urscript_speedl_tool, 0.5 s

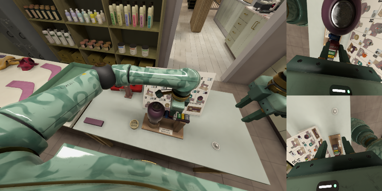R 360 306 164, -1 100 -1, -23 -1 -97, 48. L 148 432 239, 1 100 -1, 25 1 97, 29. Base. Head 12 52. Camera 641, 0 79 61, 100 0 0

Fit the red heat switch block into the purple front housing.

speedl(in_tool([0.000, 0.000, 0.000, 0.00, 0.00, 0.00]), a=5) # right
rq_move(143) # right
speedl(in_tool([-0.001, -0.001, 0.056, -0.01, 0.00, 0.00]), a=5) # left
rq_move(255) # left
set_base([0.000, 0.000, 0.000])
set_head([0.00, 0.00])
